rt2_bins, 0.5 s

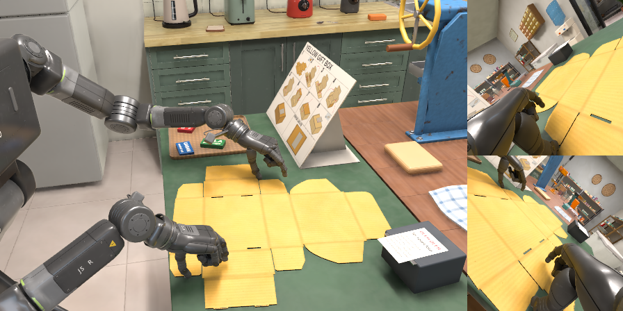R 495 -106 21, 16 7 -98, 89 42 17, 47, tips 14 4 123, 15 90 124, 6 44 74, -10 40 66, -22 39 60. L 639 250 30, 34 -15 -93, -84 39 -38, 46, tips 13 -5 124, 15 -89 124, 6 -44 74, -10 -40 66, -22 -39 60. Base. Camera 620 -810 688, -7 87 -49, 100 6 -3

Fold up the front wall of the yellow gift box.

0 100 118 129 128 128 128 129 128 128 128 128 128 128 128 128 128 128 128 128 128 128 128 96 119 128 128 128 128 128 128 128 127 128 128 128 128 128 128 128 128 128 128 128 128 128 128 128
